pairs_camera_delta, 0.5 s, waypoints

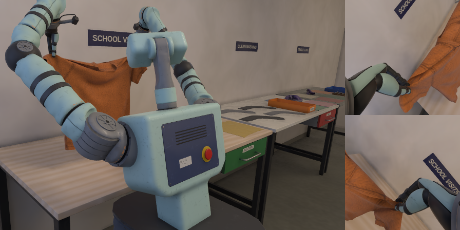R -191 -286 1392, -5 97 24, -74 -20 65, 0, tips 10 29 105, 17 40 105, 5 41 106. L -454 -232 1114, -5 97 23, 50 22 -83, 0, tips 13 -31 106, 18 -41 105, 5 -41 106. Base. Camera 1336, 5 -97 -24

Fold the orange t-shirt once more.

R: position x=+0 y=+5 z=-21 rotation rx=-1.1 ry=-0.3 rz=+0.9 thumb thumb_x=+4 thumb_y=+21 thumb_z=-8 index index_x=-1 index_y=-10 index_z=-5 middle middle_x=+0 middle_y=-6 middle_z=-3 | L: position x=-15 y=+1 z=-4 rotation rx=+0.4 ry=+0.8 rz=+1.2 thumb thumb_x=+2 thumb_y=-21 thumb_z=-8 index index_x=-2 index_y=+12 index_z=-5 middle middle_x=-1 middle_y=+8 middle_z=-4 | base forward=+0 left=+0 turn_left=+0.0
